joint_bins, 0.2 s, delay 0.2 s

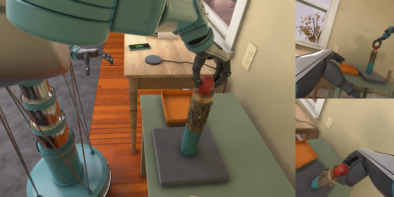R joints 97 83 -115 115 -132 49 -119, 437 -427 342, -1 -1 -100, 98 -19 0, 36, tips 14 21 124, 21 72 126, 3 71 125. L joints -7 32 -45 81 -5 36 78, 273 66 156, 5 -93 -36, -93 9 -36, 96, tips 15 12 123, 21 -106 124, 4 -106 125. Torso joints 455. Base. Camera 57 -758 674, 39 66 -64, 88 -48 4

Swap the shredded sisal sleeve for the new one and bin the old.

128 128 129 126 136 124 113 56 128 128 128 128 128 128 128 128 128 128 128 128 128 128 128 128 255 128 128 128 128 128 128 128 128 128 128 128 128 128
